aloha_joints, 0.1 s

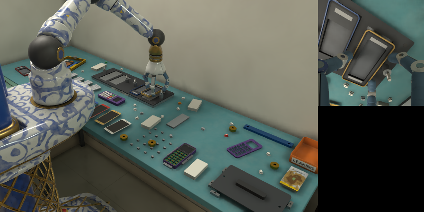R joints -26 61 -51 99 60 51 40, 534 -80 845, 0 0 -100, -3 -100 0, 71, tips 0 -46 147, 35 23 146, -36 23 146. Torso joints 581. Base. Camera -455 -889 1516, 67 53 -51, 63 -78 2
[-0.452, 1.061, -0.884, 1.736, 1.050, 0.896, 0.692, 0.50, 0.000, -0.046, 0.147, 0.035, 0.023, 0.146, -0.036, 0.023, 0.146, 0.581, 0.000, 0.000, 0.000]

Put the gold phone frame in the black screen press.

[-0.447, 1.077, -0.874, 1.725, 1.056, 0.882, 0.687, 0.40, 0.000, -0.040, 0.146, 0.034, 0.020, 0.146, -0.034, 0.020, 0.146, 0.581, 0.000, 0.000, 0.000]
